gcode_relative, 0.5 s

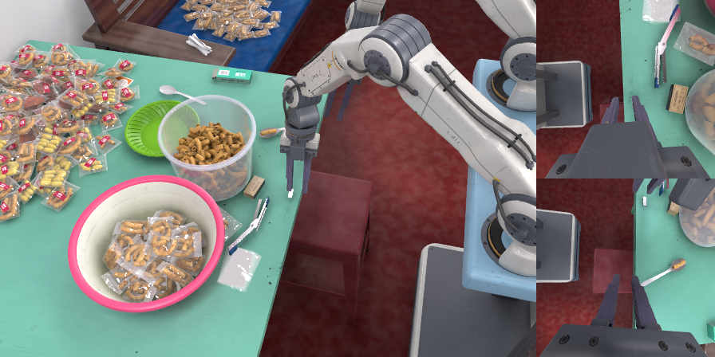R 661 -211 823, 16 36 -92, 99 -7 14, 21. L 706 4 791, -2 31 -95, 100 5 0, 24. Camera 534 737 1825, 19 -57 -80, -97 -25 -5

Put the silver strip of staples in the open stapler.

T1 G91 G1 X-0.1 Y-0.2 Z0.0
T2 G91 G1 X1.9 Y-0.5 Z-1.7 A0.2 B0.2 C0.1 S24.0
